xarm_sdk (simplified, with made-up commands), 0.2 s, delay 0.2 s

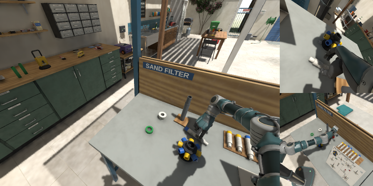R 474 -453 59, 0 1 -100, -52 86 1, 37, tips 15 21 124, 24 73 126, 6 73 125, -10 41 66, -21 39 60. Base. Camera 140 -18 685, 78 -11 -61, -14 -99 0
arm.set_servo_cartesian([473.9, -452.7, 58.5, 179.6, 0.0, -148.8])
arm.set_gripper_position(331)
arm.move_thumb(14.8, 20.6, 124.0)
arm.move_index(23.8, 73.1, 125.6)
arm.move_middle(5.9, 72.9, 125.4)
arm.move_ring(-9.8, 40.6, 66.4)
arm.move_little(-21.5, 38.7, 59.9)
base.move(0.0, 0.0, 0.0)

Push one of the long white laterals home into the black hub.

arm.set_servo_cartesian([473.1, -449.1, 27.5, 180.2, 0.0, -148.3])
arm.set_gripper_position(244)
arm.move_thumb(15.4, 27.6, 123.9)
arm.move_index(23.3, 67.2, 125.2)
arm.move_middle(5.9, 68.0, 125.1)
arm.move_ring(-9.8, 40.6, 65.4)
arm.move_little(-21.5, 38.7, 58.9)
base.move(0.0, 0.1, 0.0)
